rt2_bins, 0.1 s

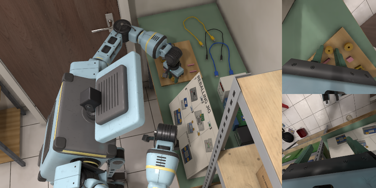R 409 -140 1098, 0 0 -100, 0 100 0, 110. L 469 390 879, -1 0 -100, -66 75 0, 35. Base. Camera 397 -621 2363, -6 53 -85, 100 -2 -9

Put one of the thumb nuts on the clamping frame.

0 128 128 128 128 128 128 0 128 128 128 128 128 128 208 128 128 128
